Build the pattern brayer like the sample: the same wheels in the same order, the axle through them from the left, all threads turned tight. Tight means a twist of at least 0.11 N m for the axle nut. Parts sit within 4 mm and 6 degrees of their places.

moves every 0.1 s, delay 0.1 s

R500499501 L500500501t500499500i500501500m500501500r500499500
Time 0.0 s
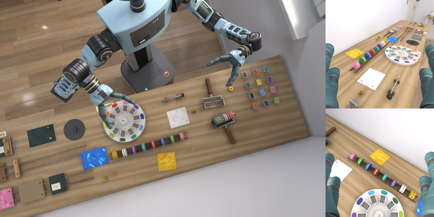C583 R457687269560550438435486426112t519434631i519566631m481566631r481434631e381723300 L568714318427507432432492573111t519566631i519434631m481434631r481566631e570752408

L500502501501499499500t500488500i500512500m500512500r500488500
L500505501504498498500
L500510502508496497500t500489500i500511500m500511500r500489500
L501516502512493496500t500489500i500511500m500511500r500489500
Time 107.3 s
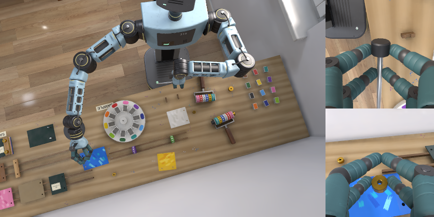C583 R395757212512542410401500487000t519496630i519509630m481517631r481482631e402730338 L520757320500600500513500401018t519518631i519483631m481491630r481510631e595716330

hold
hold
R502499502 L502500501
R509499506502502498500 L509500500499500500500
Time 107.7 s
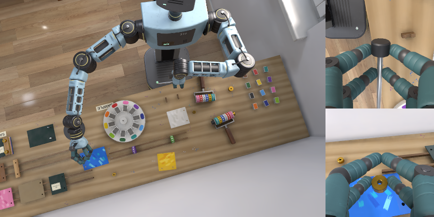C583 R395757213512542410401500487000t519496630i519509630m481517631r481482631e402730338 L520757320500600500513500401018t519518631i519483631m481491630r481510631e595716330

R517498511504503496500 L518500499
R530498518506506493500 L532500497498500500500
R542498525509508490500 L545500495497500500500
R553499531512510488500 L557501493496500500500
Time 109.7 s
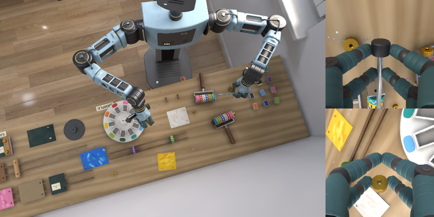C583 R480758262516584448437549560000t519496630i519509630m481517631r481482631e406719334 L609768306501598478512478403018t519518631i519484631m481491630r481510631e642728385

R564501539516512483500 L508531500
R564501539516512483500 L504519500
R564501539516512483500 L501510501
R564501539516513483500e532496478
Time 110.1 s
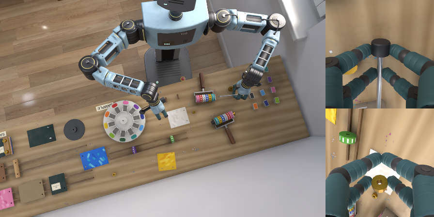C583 R503759276526588461458547577000t519496630i519509630m481517631r481482631e417716324 L613778306502597478512478403018t519518631i519484631m481491630r481510631e643729388

R564502539516513483500e534497479
R563504538516513483500e535500480
R562508538515512484500e535504481
R557520535514511485500e532509483
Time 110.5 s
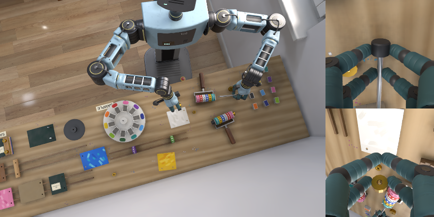C583 R521760286535588470475540588000t519496630i519509630m481517631r481482631e425715319 L613778306502597478512478403018t519518631i519484631m481491630r481510631e643729388

R550532531511509487500e532517484
R536543523508506491500e523520488
R523547516
R512543509502501497500
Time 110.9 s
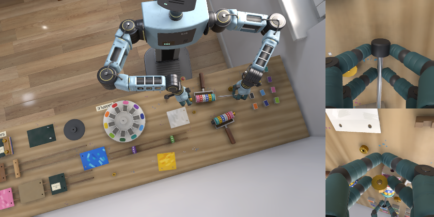C583 R537772296544587476489531594000t519496630i519509630m481517631r481482631e436721313 L613778306502597478512478403018t519518631i519484631m481491630r481510631e643729388

R506533505
R503520503 Lt500493498m500510496
hold
hold
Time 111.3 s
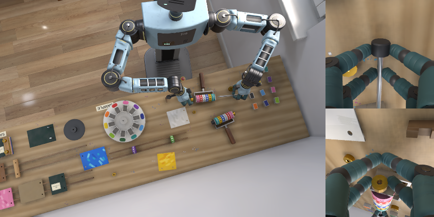C583 R539780297545586477489531594000t519496630i519509630m481517631r481482631e438725312 L613778306502597478512478403018t519518631i519484631m481490631r481510631e643729388

R499501501
hold
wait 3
R498500501 L498499501
R497500500 L497498500
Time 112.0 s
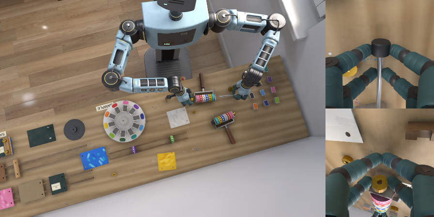C583 R539781297545586477489531594000t519496630i519509630m481517631r481482631e438725312 L613778306502597478512478403018t518518631i519484631m481490631r481509631e643729388

hold
R497500501
hold
L499499501
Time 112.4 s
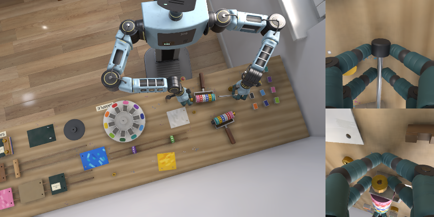C583 R538781297545586477489531594000t519496630i519509630m481517631r481482631e437725313 L612778306502597478512478403018t518518631i519484631m481490631r481509631e643729388

R499499501
hold
R500499501500500499500 L498499501
R502500502500500498500 L495500501500500499500
R505501504500500497500 L491501500
R506502504500500496500 L488501500
R507501504 L487501500
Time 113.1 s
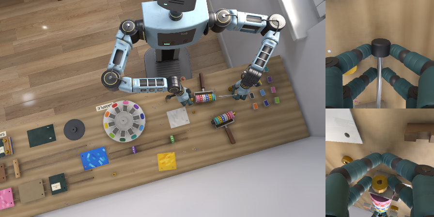C583 R539781297547585477490531595000t519496630i519509630m481517631r481482631e437726312 L611779306503597478512478403018t518518631i519484631m481490631r481509631e642730387

R506501503 L487500500
R505500503500500498500 L487500500
R503499502 L488499500
R501499501 L487499500
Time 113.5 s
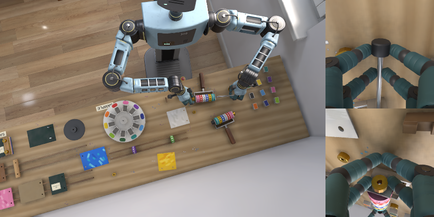C583 R541781298548584477490531595000t519496630i519509630m481517631r481482631e438727312 L608779306503597478511478403018t518518631i519484631m481490631r481509631e642730385

L486499500
R499499501500500500500 L482499499e498498487
L476499499
L471499498
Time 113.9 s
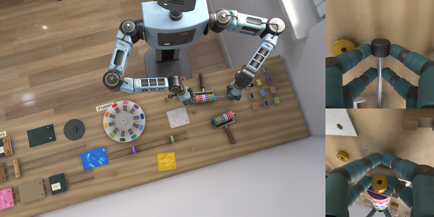C583 R542781298549584477491531595000t519496630i519509630m481517631r481482631e439727312 L603779305503597478512477403018t519518631i519484631m481490631r481510631e642730383

L467500498
L466500498
L469500498
L474499499
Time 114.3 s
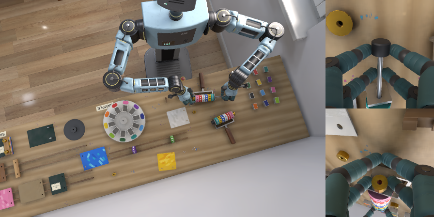C583 R542781298549584477491531595000t519496630i519509630m481517631r481482631e439726312 L594779304503597478512478403018t519518631i519484631m481490631r481510631e640730376

L483499500
hold
hold
hold
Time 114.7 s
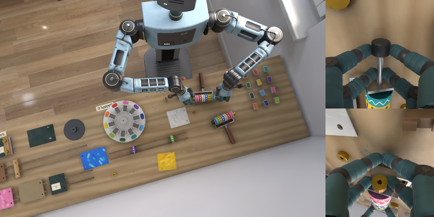C583 R542781298549584477491531595000t519496630i519509630m481517631r481482631e439726312 L588779304503597478512478403018t519518631i519484631m481490631r481510631e639731371

hold
Lt500495498i500510496m500507497r500492496
Lt500499499i500502499m500502499r500498499
Lt500502500i500498500m500498500r500502500
Lt500503500i500496500m500496500r500503500
Lt500506500i500493500m500491500r500509500
Lt500509500i500491500m500485500r500516499
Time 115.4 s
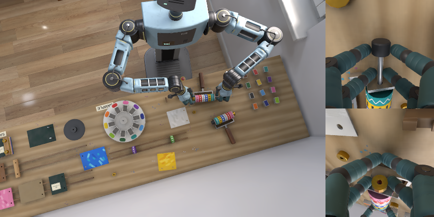C583 R542781298549584477491531595000t519496630i519509630m481517631r481482631e439726312 L588779304503597478511478403024t519521631i519481631m481488631r481513631e639731371

Lt500504500i500495500m500488500r500512500
hold
L500499500501501502500t500498500
L501498500505503509500
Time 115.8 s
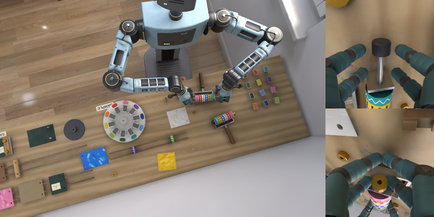C583 R542781298549584477491531595000t519496630i519509630m481517631r481482631e439726312 L588779304503597478511478403035t519527631i519475631m481475631r481525631e639731371

R499500501 L503497500510505516500
L504496499512505522500
R500501502 L505495499514504525500
L505495498514502526500
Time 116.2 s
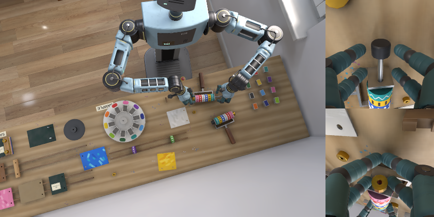C583 R542781298549584477491531595000t519496630i519509630m481517631r481482631e439727312 L588778304482598490510492401034t519526631i519475631m481475631r481525631e640731373

L505496498514501526500
R499500502 L505496498514499526500
L505497498514498526500
L505497498514497526500
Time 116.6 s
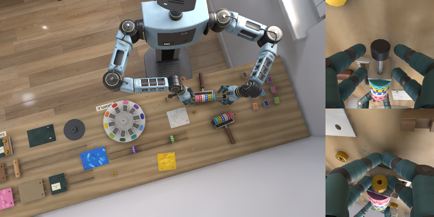C583 R542782299549584477491531595000t519496630i519509630m481517631r481482631e439727312 L589777303458591503509508401034t519526631i519475631m481475631r481525631e639732373

L506498497515495526500
L506498497515494525500
L506499497515493525500e496507491
L506500498514492524500e496509491
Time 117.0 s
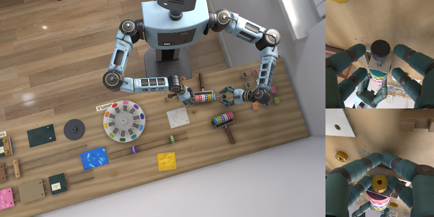C583 R542782299549584477491531595000t519496630i519509630m481517631r481482631e439727312 L591776302434574514509527404034t519526631i519475631m481475631r481525631e638735371

L505500498513492522500
L503500499509494515500
L501500500505497508500
hold
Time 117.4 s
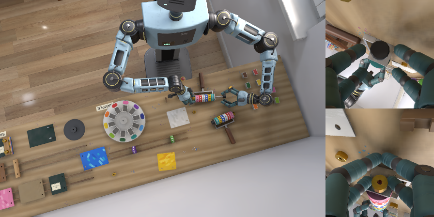C583 R542782299549584477491531595000t519496630i519509630m481517631r481482631e439727312 L592776302418555517509541409034t519526631i519475631m481475631r481525631e637738369

hold
hold
Lt500498500i500502500m500502500r500498500
Lt500492500i500508500m500508500r500492500
Lt500496499i500507498m500507498r500493498
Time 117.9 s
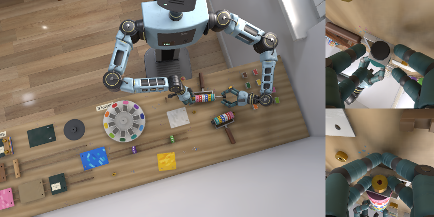C583 R542782299549584477491531595000t519496630i519509630m481517631r481482631e439727312 L592776302417554517508542410032t519524631i519476631m481475631r481525631e637738369

Lt500496500i500505500m500504500r500495500
Lt500496500i500504500m500504500r500496500
Lt500497501
Lt500501501i500499501m500503501r500497501
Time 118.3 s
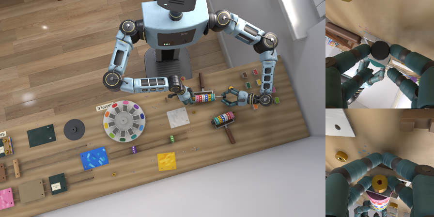C583 R542782299549584477491531595000t519496630i519509630m481517631r481482631e439727312 L592776302417554517508542410021t519519631i519481631m481482630r481518631e637738369

Lt500497499i500506498m500504499r500495499
Lt500491496i500515494m500512495r500488495
Lt500485494i500522490m500519491r500481490
Li500521491
Lt500485495i500522491m500511495r500488495
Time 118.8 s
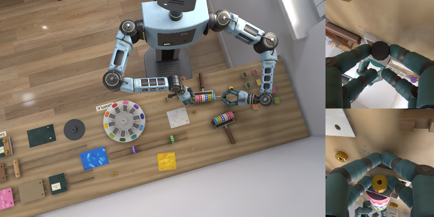C583 R542782299549584477491531595000t519496630i519509630m481517631r481482631e439727312 L592776302417554517508542410018t519517630i519483630m481492627r481507627e637738369

Lr500490496
Lt500486495
Li500523490
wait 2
L498499500502500500500
L496499500504500500500
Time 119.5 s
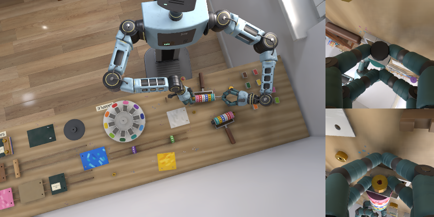C583 R542782299549584477491531595000t519496630i519509630m481517631r481482631e439727312 L592776302417554517509542410017t519517630i519483631m481494627r481505627e637738369

L493500499506500500500
L491500499508500501500
L491500499509500501500
L491500499509500501500
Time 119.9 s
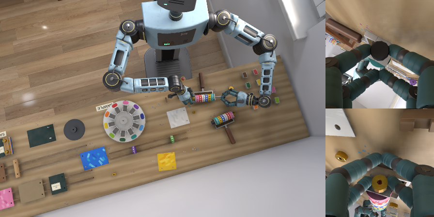C583 R542782299549584477491531595000t519496630i519509630m481517631r481482631e439727312 L591776301417552521508548413017t519517630i519483631m481494627r481505627e636739367

L491500499509500501500
L490500498509500500500
L490500498509500500500
L490500498509500500500
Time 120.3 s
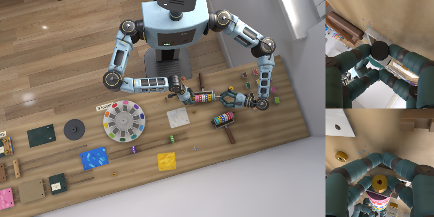C583 R542782299549584477491531595000t519496630i519509630m481517631r481482631e439727312 L588776301417549526508557418017t519517630i519483631m481494627r481505627e634740363

L491501499509500501500
L491501499509500501500
L491501499509500501500
L490500499509500501500
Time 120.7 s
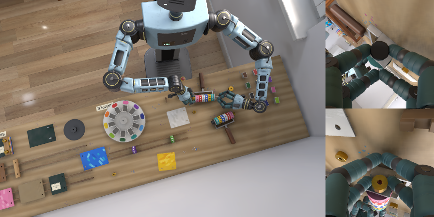C583 R542782299549584477491531595000t519496630i519509630m481517631r481482631e439727312 L585777300416545532507566425017t519517630i519483631m481494627r481505627e632741359

L490500499507500500500
L490499499
L491499500502500500500
L491499500
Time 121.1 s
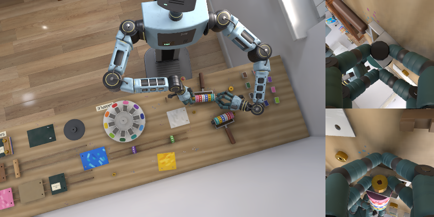C583 R542782299549584477491531595000t519496630i519509630m481517631r481482631e439727312 L583777299416542534507570429017t519517630i519483631m481494627r481505627e630742356

L490499500
L490499500
R500499501503500500500 L492498502493499499500
R500499501507500500500 L494497504483500499500
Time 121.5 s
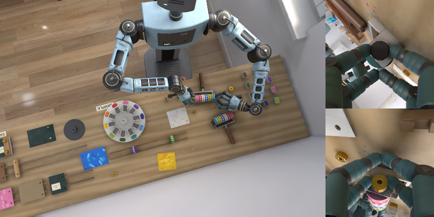C583 R542782299549584478491530595000t519496630i519509630m481518631r481482631e439727312 L580777299416543534507570429017t519517630i519483630m481494627r481505627e630742357

R500498501511500501500 L496496505475500498500
R500498501513500501500 L497495506470500498500
R500498501514500501500m500494498r500505498 L498495506469500497500
R500498501514500501500 L498496507468500497500
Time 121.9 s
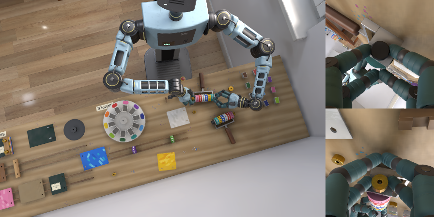C583 R541782299548587487490520597000t519496630i519509630m481518631r481482631e439727312 L580776300417551522508550414017t519517630i519483630m481494627r481505627e634740362

R500498501514500501500 L498497507468500497500
R500499501514500501500 L498497508468500497500
R500499501515500501500 L498497508468500497500
R500498500515500500500 L498498508469500497500
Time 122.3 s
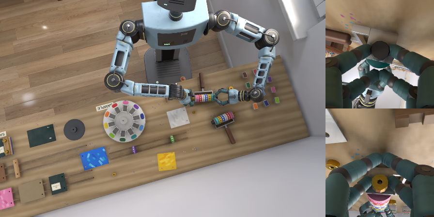C583 R541782299546589500490505599000t519496630i519509630m481518631r481482631e440729312 L579776302419558503509517402017t519517630i519483630m481494627r481505627e639738373

R499498500515500500500 L498499508469500498500
R499498500514500501500 L498500508469500498500
R500499501514500501500 L498500508468500498500
R500499501514500501500 L498500507468500497500
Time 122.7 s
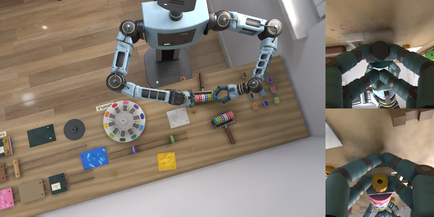C583 R541782299545588514490489599000t519496630i519509630m481518631r481481631e442731311 L579776303421558483509483402017t519517630i519483630m481494627r481505627e642735385

R500498501514500501500 L498501507468500497500
R500499501515500501500 L498502507469500497500
R500499501515500501500 L498502507469500497500
R499499501515500501500 L498503506469500497500
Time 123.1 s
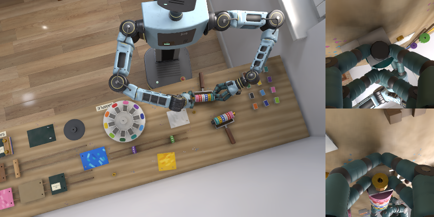C583 R542781299544585529490472596000t519496630i519509630m481519632r481480631e446734311 L579776305422550461507447416017t519517630i519483630m481494627r481505627e643730397

R499500501511500501500 L498503505475500498500
R499500501507500500500 L499502503
Li500521491r500491496
Lt500487495m500509496r500492496
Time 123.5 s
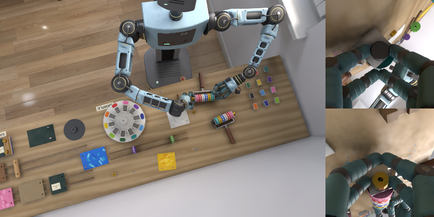C583 R541781299544582537491464593000t519496630i519509630m481519632r481479631e447735311 L579777306423542452506430429017t519517630i519483630m481494627r481505627e643728401

Lt500490497i500517494m500505498r500495498
Lt500494499i500510497m500499501r500502501
hold
Lt500494498m500499500r500501500
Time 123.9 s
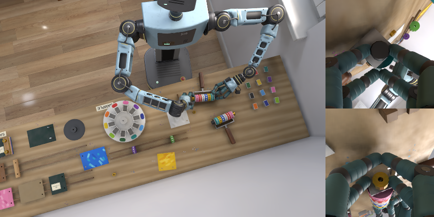C583 R541781299544582537491463592000t519496630i519509630m481519632r481479631e447736311 L579777306423542451506430429018t519517631i519483631m481493628r481506628e643728401

Lm500499500
Li501510497r500501500
Li501510497
Li501511497r500499500
Lm500501500r500499500
hold
Li501511496
Li501511496
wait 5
Li501510497
hold
hold
hold
Li501510497m500499500
Li501510497
Li501510497
Li501511497
Li501511497m500501500
Li501511497
Li501511496
Li502511496
Li502511496
Li502510497
Li502510497r500501500
Li502510497
Li502510497
Li502510497
Li502510497
Li502511497
Li502511496
Li502511496
Li502511496
Li502510497r500499500
Li502511497
Li502511497
Li502511496
Li502511496
Li502510496
Li502510497
Li502510497
Li502511497
Li502511497
Li502511497
Lt499494498i502511496
Li503510496
Li503510496m500499500
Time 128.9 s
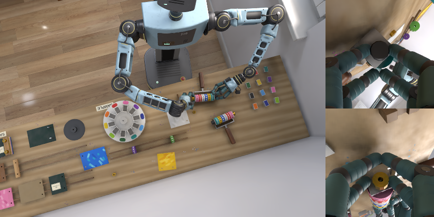C583 R541781299544582537491463592000t519496630i519509630m481519632r481479631e447736311 L579777306423542452506430429019t519517631i519482631m481492628r481507628e643728401

Li503510497
Lt500493498i502513496m500502499r500498499
Lt500491497i502516495m500505498r500495498
Lt500490496i502518493m500507497r500493497
Lt500491497i502515494m500504498r500497498
Lt500495499i502509497m500498501r500503501
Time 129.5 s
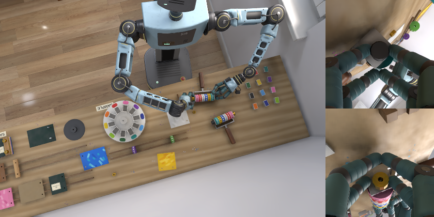C583 R541781299544582537491463592000t519496630i519509630m481519632r481479631e447736311 L579777306423542451506430429018t518517631i519483631m481493628r481506628e643728401

Li502510497
Lt500495498i502510496m500499500r500501500
Lt500493497i502512496m500501499r500499499
Li502513496m500502499r500497499
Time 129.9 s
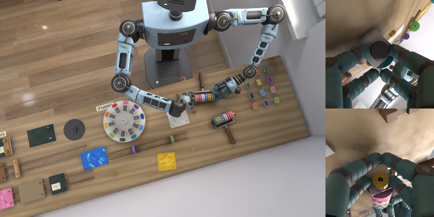C583 R541781299544582537491463592000t519496630i519509630m481519632r481479631e447736311 L579777306423542451506430429019t518518631i519482631m481492628r481508628e643728401

Lt500494498i502511496m500499500r500499500
Li502511496m500500501
Li502511496m500501500
Li502511497m500501500
Li502511496
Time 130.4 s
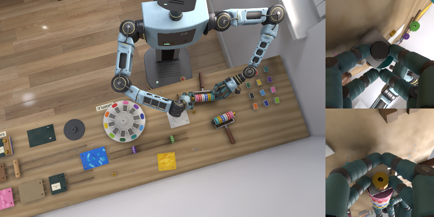C583 R541781299544582537491463592000t519496630i519509630m481519632r481479631e447736311 L579777306423542452506430429019t519517631i519482631m481492628r481507628e643728401

Li502511496
Li502511496
Li502511496
Li502511496
Li502511496
Li502511496
Li502511496
Li502511496
Li502511496
Li502511496
Li502511496
Li502511496
Li502511496
Li502511496
Li502511496
Li502511496
Li502511496
Li502511496
Li502511496
Li502511496
Li502511496
Li502511496
Li502511496
Li502511496
Li502511496
Li502511496
Li502511496
Li502511496
Li502511496
Li502511496
Li502511496
Li502511496
Li502511496
Li502511496
Li502511496
Li502511496
Li502511496
Li502511496
Li502511496
Li502511496
Li502511496
Li502511496
Li502511496
Li502511496
Li502511496
Li502511496
Li502511496
Li502511496
Li502511496
Li502511496
Li502511496
Li502511496
Li502511496
Li502511496
Li502511496
Li502511496
Li502511496
Li502511496
Li502511496
Li502511496
Li502511496
Li502511496
Li502511496
Li502511496
Li502511496
Li502511496
Li502511496
Li502511496
Li502511496
Li502511496
Li502511496
Li502511496
Li502511496
Li502511496
Li502511496
Li502511496
Li502511496
Li502511496
Li502511496
Lt500495499i502509498
Rt500497500i500501500m500495498r500505499 Lt500498500i501503499
Rt500487501i500509501m500501499r500500499 Lt500501500i500499500m500499500r500501500
Rt500481501i500515501m500505499r500496500 Lt500503500i500497500m500497500r500503500
Rt500483500i500514500m500506499r500495500 Lt500505500i500496500m500495501r500505501
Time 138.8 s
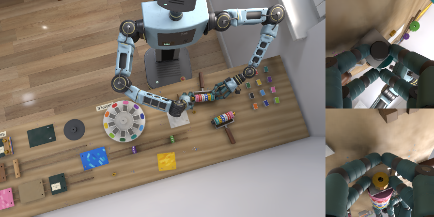C583 R541781299544582537491463592002t519492631i519511631m481520632r481479631e447736311 L579777306423542451506430429020t519518631i519481631m481492628r481507628e643728401

Rt500489500r500495500 Lt500508500i500493500m500487502r500513502
Rt500491501i500505500r500496500 Lt500504500i500492500m500487502r500514502
Rt500492501m500501500r500499500 Lt500502500i500492500m500489502r500512502
Rt500491501 Li500494500
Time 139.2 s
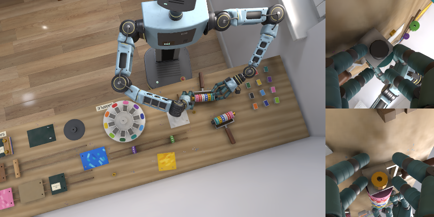C583 R541781300544582537490463592028t518480630i519524631m481525631r481475631e447736311 L579777306423542451506430429033t519525631i519476631m481482630r481517630e643728401

Rt500491501 Li500496500m500496501r500504501
Rt500491502
Rt501491502 Li500501500
Rt501490502 Li500502500
R499501500498500498500t501490502 L501498499507500500500i500503500r500501500
R499501501495500496500 L503497498516500501500
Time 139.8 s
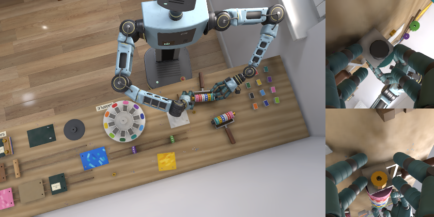C583 R542780300544582537490463592032t519477630i519525631m481525631r481475631e447736311 L579777306423542452506430429037t519525631i519471631m481475631r481524631e643728401

R498500501490501492500t500490502 L505495497526500502500i500503500
R498498501486501489500t500490502 L505495496533500502500
R497497502483501486500 L505495494539500502500i500502500
R497496502482501485500t500493502 L503495492544500503500e498518457
